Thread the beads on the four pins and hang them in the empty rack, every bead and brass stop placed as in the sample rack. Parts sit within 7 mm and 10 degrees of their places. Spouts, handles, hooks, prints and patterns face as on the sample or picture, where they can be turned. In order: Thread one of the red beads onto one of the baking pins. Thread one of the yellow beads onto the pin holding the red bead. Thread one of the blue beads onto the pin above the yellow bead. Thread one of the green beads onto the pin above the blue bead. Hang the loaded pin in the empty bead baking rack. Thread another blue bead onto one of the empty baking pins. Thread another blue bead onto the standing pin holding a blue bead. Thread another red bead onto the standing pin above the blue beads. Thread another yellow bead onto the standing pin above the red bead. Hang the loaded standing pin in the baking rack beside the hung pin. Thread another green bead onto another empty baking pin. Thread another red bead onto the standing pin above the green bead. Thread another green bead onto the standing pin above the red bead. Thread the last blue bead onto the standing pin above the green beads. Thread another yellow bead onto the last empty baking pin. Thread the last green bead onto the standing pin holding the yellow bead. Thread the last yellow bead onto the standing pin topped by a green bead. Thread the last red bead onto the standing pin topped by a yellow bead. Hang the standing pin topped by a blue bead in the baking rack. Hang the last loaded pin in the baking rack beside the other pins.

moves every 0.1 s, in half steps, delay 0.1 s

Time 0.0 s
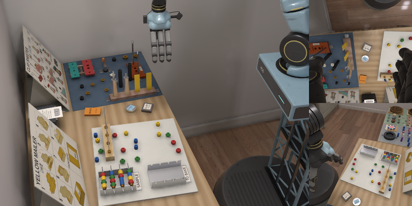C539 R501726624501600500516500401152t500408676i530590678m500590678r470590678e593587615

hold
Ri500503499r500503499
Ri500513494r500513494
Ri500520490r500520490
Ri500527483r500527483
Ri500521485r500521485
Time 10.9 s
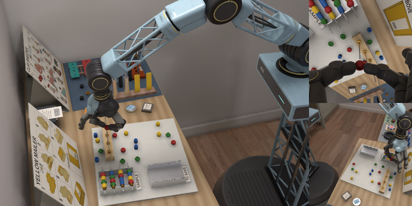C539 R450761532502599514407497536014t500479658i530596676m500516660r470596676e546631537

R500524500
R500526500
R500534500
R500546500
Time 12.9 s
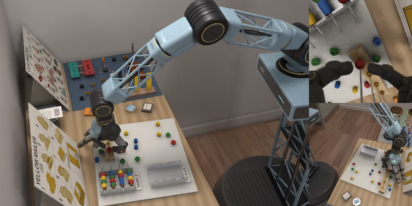C539 R451790532502599514407497536028t500473658i530620661m500524660r470620661e537647534

hold
Ri500503497r500503497
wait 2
R500484500
R500464500500502500500i500504496r500504496
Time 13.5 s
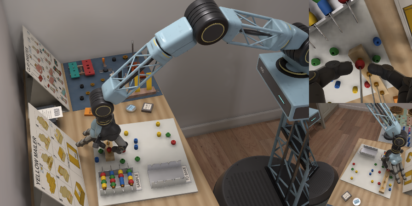C539 R451790532502599514407497536028t500473658i530622659m500524660r470622659e537647534

R502432501500508500500
R505412503501516498500
R515396510502522497500
R530394520503524495500
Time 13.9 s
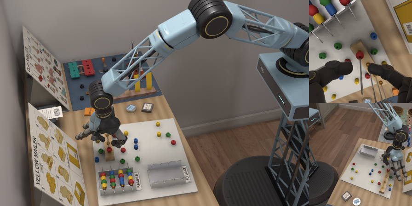C539 R451776532503599514410497542028t500473658i530622659m500524660r470622659e543637535

R556408535503524495500
R576434548503524495500
R593468559503526495500
R598498563503526495500
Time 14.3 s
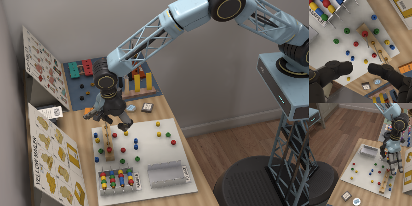C539 R463759539508599515418498557028t500473658i530622659m500524660r470622659e552622538

R600524562505524496500
R597540560506524494500
R592556557506524494500
R584566554505526496500
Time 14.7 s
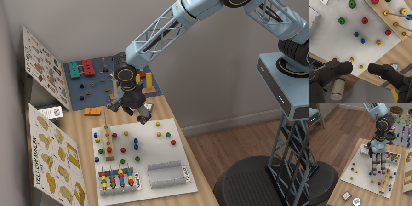C539 R483764552513598517429497570028t500473658i530622659m500524660r470622659e557616539

R578578549505524496500
R569586544505524496500
R555596537507524497500
R542596528507522497500
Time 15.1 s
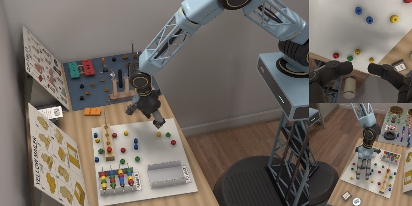C539 R498780561518597517442496581028t500473658i530622659m500524660r470622659e553622537

R524580514505516496500
R513556506504512498500
R503528502
hold
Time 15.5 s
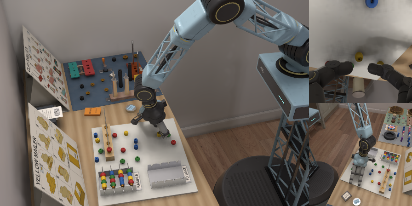C539 R503794564522596518451495587028t500473658i530622659m500524660r470622659e548630535

hold
hold
hold
R501512498
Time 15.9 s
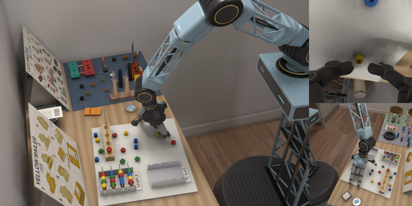C539 R503795564522596518452494587028t500473658i530622659m500524660r470622659e547631534

R501522498
R500528500
R498522499
R500512500
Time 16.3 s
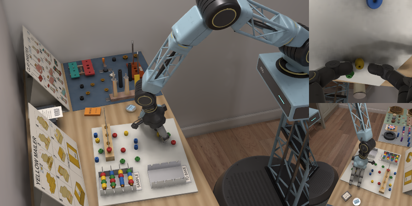C539 R503800564522596518451494587028t500473658i530622659m500524660r470622659e545634534

hold
hold
Rt500504500i500503497m500497500r500503497
Rt500507500m500493500
Rt500505500m500495500
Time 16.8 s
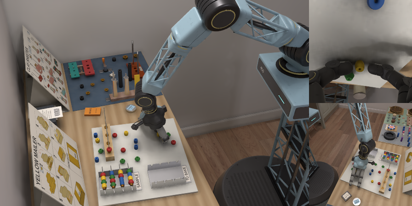C539 R503800564522596518452494587025t500475658i530622660m500523660r470622660e545635534

Rt500504500m500495500
Rt500503500m500495500
hold
Rt500499499i500503497m500498499r500503497
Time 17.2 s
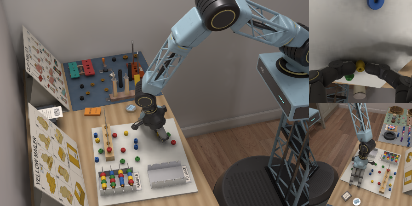C539 R503800564522596518452494587015t500479659i530621660m500517661r470621660e545635534

Rt500501498i500500499m500496497r500500499
R500494500i500495504m500495497r500495504
R500484500t500504498i500493505m500494498r500493505
R497464498i500494504m500495498r500494504
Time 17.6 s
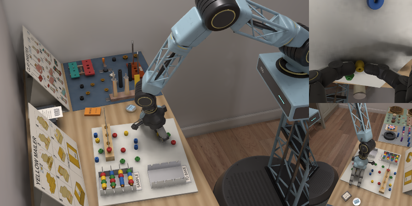C539 R503799564522596518452494587014t500479658i530613667m500516659r470613667e546634534

R492442494i500497502r500497502
R478422486i500500499m500495498r500500499
R464410478i500502499r500502499
R447406467
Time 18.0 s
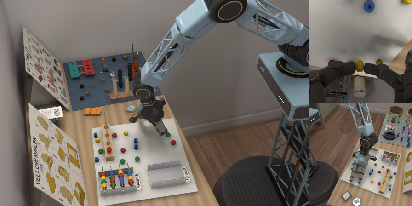C539 R499785561521596518451494587014t500479658i530605672m500516660r470605672e551625534

R436410460
R427420454
R421428452
R416434449500494500500
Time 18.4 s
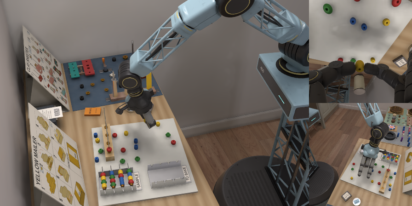C539 R485768553521596518452494587014t500479658i530608671m500516660r470608671e554623533

R413440447500484500500
R410448445500474500500
R408458443500470500500
R406470442500470500500
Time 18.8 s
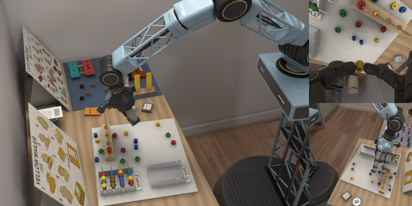C539 R469758543519596521441494581014t500479658i530608671m500516660r470608671e552626532

R408484443500470500500
R426504453500474500500
R452522471499480502500
R477526487499488502500
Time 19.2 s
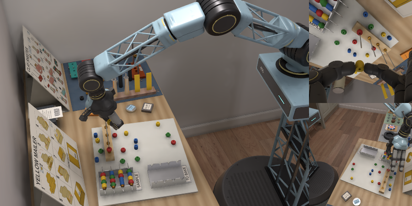C539 R452757532515596525426494567014t500479658i530608671m500516660r470608671e544639530

R492516497
hold
hold
hold
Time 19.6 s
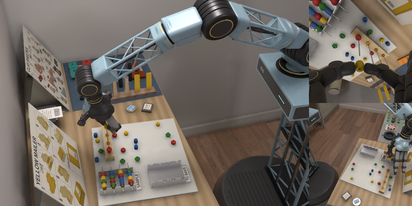C539 R451759532514596525424494565014t500479658i530608671m500516660r470608671e543640530

R502514501
R501526503
R501532503
R499526502
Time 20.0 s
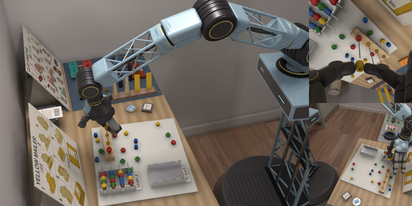C539 R451763532514596525425494565014t500479658i530608671m500516660r470608671e542642530

R500524500
R500526500
R500540500
R502558501
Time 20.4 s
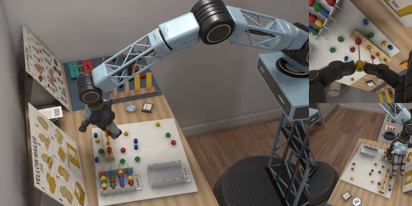C539 R451767532514596525425494565014t500479658i530608671m500516660r470608671e541644530

R500572500
R500576500
R501566498
R501552498t500503499m500496498
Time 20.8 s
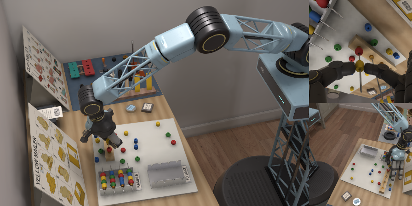C539 R451783532514596525425494565014t500479658i530608671m500516660r470608671e537654528

R501528498t500501500m500499500
Rt500499500i500501500m500501500r500501500
hold
Rt500499500
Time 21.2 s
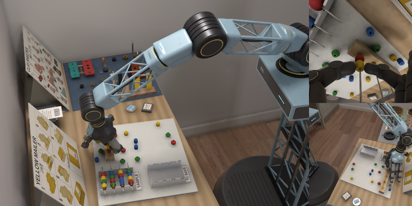C539 R451787532514596525425494565016t500478658i530607671m500517660r470607671e537656528

Rt500499500i500500501m500501500r500500501
Rt500496500i500500501m500503500r500500501
Rt500495500i500499501m500505500r500499501
Rt500496500i500503498r500503498
